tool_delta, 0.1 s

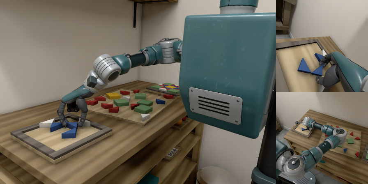R -208 295 663, -4 100 -1, -100 -4 9, 37, tips 15 21 124, 23 73 126, 6 74 126, -9 40 65, -22 39 59. Base. Camera 330, 1 26 97, 100 -5 0

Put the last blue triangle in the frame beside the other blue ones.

R500500497500500500501t500500500i500500500m500500500r500500500l500500500 B500500500
